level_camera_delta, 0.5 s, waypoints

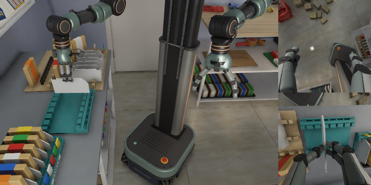R -312 568 771, -2 99 -11, 5 -11 -99, 0, tips 0 -8 145, 12 8 147, -12 8 146. L 284 520 629, 4 98 -22, -91 12 39, 126, tips 0 75 145, 12 -74 147, -12 -74 147. Base. Camera 741, 0 65 76, 100 0 0

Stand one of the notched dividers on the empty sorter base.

R478523356500500503501t500512495i500490496m500492496 L500500500 B500500500
